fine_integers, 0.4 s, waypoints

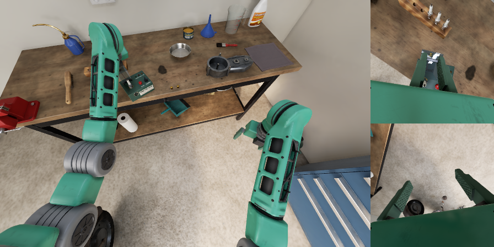R 526 -160 949, 0 0 -100, 0 -100 0, 104. L 581 568 1061, 27 56 -79, 90 -44 0, 24. Camera 255 27 1497, 38 18 -91, 44 -90 0
52563,-16047,94875,31413,5,6,10400,58069,56794,106079,-22729,-14211,-7863,2393

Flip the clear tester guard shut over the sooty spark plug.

52540,-16089,94874,31411,9,6,10400,55764,51972,105914,-22582,-14229,-7971,1971
